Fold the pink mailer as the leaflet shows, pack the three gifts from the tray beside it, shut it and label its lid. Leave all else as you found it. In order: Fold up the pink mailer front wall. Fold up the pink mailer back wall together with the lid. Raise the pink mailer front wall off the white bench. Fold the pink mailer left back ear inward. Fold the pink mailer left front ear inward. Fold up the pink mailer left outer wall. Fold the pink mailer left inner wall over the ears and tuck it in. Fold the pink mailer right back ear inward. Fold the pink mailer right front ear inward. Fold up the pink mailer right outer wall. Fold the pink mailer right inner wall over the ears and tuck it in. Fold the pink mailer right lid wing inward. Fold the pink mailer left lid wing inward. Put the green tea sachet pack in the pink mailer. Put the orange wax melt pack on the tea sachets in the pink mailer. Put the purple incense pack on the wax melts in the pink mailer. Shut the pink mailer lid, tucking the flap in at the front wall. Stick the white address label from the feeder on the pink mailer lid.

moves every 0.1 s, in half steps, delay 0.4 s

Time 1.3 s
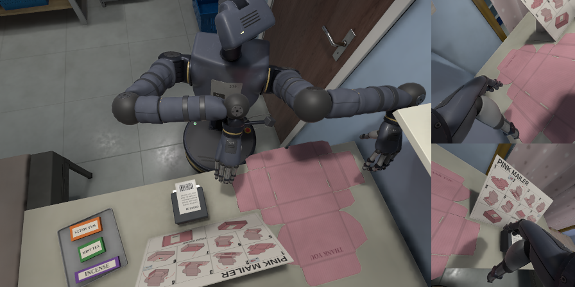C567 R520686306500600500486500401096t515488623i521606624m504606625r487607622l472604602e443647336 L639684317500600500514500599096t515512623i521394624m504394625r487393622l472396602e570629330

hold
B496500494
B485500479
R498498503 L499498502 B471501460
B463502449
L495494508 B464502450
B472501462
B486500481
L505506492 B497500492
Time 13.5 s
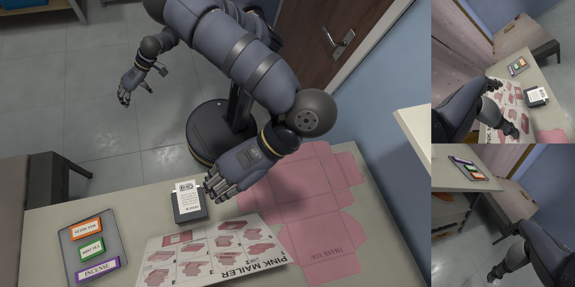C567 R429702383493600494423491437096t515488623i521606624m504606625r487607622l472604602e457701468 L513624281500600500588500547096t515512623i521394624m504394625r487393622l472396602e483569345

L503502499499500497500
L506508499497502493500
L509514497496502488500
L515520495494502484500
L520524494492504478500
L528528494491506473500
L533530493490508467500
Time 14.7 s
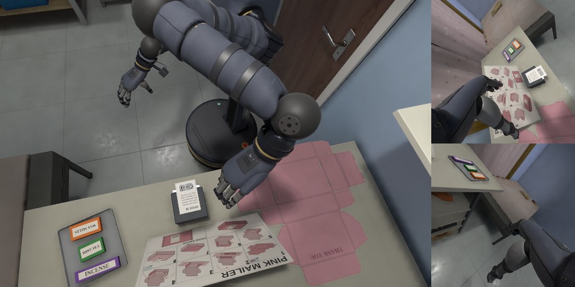C567 R429702383493600494423491437096t515488623i521606624m504606625r487607622l472604602e457701468 L524633279531595489588476542096t515512623i521394624m504394625r487393622l472396602e476578344

L567514500496522436500
L570506502501526432500
L569494504504528427500
L565484506509530420500
L561472508514532416500
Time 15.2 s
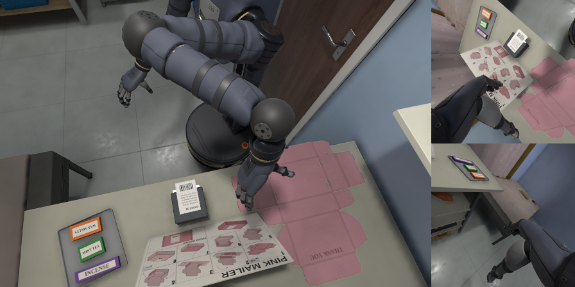C567 R429702383493600494423491437096t515488623i521606624m504606625r487607622l472604602e457701468 L543639277574562473568432528096t515512623i521394624m504394625r487393622l472396602e467594344

L554460509519532415500
L544450509526530412500e487602520
L530442510532528406500e494610525
L513436509534526403500e502612530
L499428502519520408500e506600532
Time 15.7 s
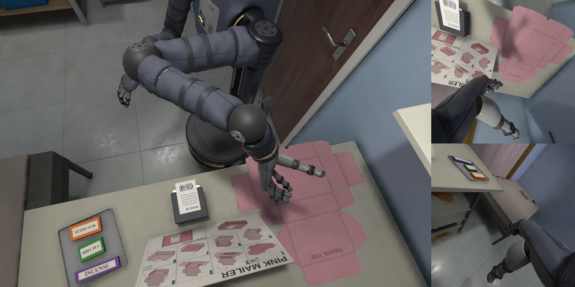C567 R429702383493600494423491437096t515488623i521606624m504606625r487607622l472604602e457701468 L560629278588502452505400505096t515512623i521394624m504394625r487393622l472396602e460618348

L487424494494516425500e507576526
L478426490471516441500e511556516
L468428491460520451500e506542516
L454432494458526454500e509538515
L442430501460528451500
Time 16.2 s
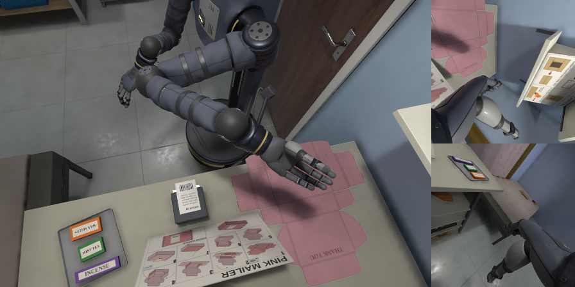C567 R429702383493600494423491437096t515488623i521606624m504606625r487607622l472604602e457701468 L561610278560453435436423496096t515512623i521394624m504394625r487393622l472396602e460643355

L432424509467526443500e514538504
L419422512478522434500
R500500500 L404430509487520425500
L391448506493520422500
L384472504499522423500
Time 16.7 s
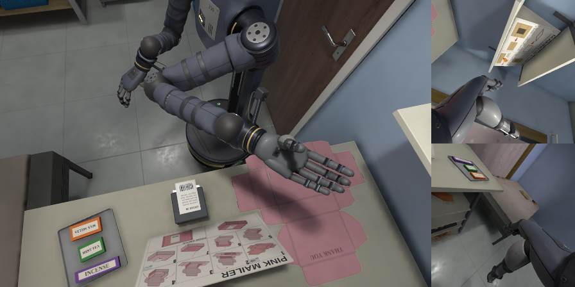C567 R429702383493600494423491437096t515488623i521606624m504606625r487607622l472604602e457701468 L545589278513415449411467532096t515512623i521394624m504394625r487393622l472396602e463654358

L380496501505524425500
L381520500510526426500e524536485
L381540500513526425500e527538484
L370554509509522413500
L358562525492516402500
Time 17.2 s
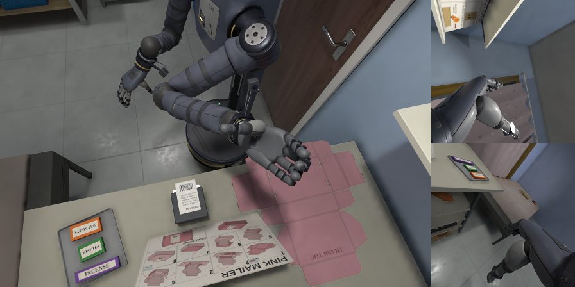C567 R429702383493600494423491437096t515488623i521606624m504606625r487607622l472604602e457701468 L509579280440433457423536553096t515512623i521394624m504394625r487393622l472396602e468664356

L358574539477514399500e587584475
L367594548470516402500e598580477
L380616554471520405500e600572481
L397634557470524409500e599562483
L418648561471526412500e600552486
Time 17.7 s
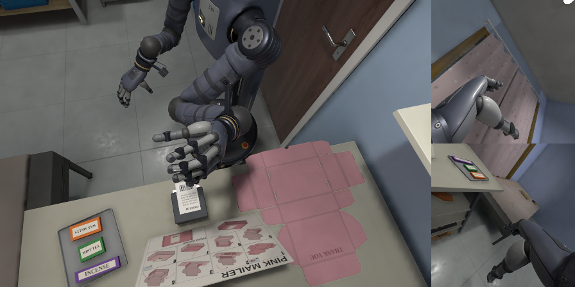C567 R429702382493600494423491437096t515488623i521606624m504606625r487607622l472604602e457701468 L475596285405494469476577559096t515512623i521394624m504394625r487393622l472396602e482680352

L440658564473528416500
L462662563475532420500
L482662565479534425500
L503658566482536429500
L518648564484536433500
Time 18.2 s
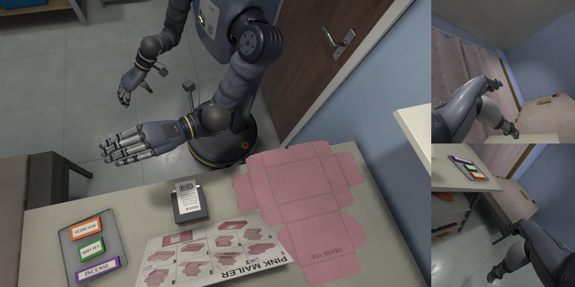C567 R429702383493600494423491437096t515488623i521606624m504606625r487607622l472604602e457701468 L450641303430568480562572529096t515512623i521394624m504394625r487393622l472396602e509696349

L530638560488534438500
L529624547496530447500
L512598526506518466500e553492480
L491566503514506483500e541486467
L483544489516496494500e525484464
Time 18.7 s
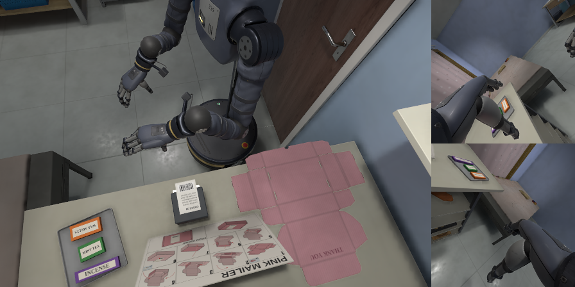C567 R429702383493600494423491437096t515488623i521606624m504606625r487607622l472604602e457701468 L455683320478596483597522495096t515512623i521394624m504394625r487393622l472396602e533701348

L481532485516492498500e517486470
L484526487513492499500e513488475
L488520490510494499500e510490480
L493518493508496498500e510492485
L495514492506496499500e508494488
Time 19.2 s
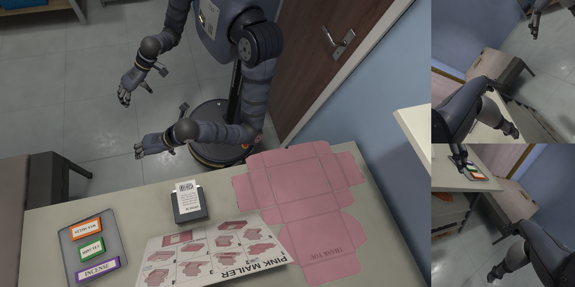C567 R429702382493600494423491437096t515488623i521606624m504606625r487607622l472604602e457701468 L453698321490599494599510494096t515512623i521394624m504394625r487393622l472396602e542698341

L496508495503496499500e506496494
L498504499
hold
hold
hold
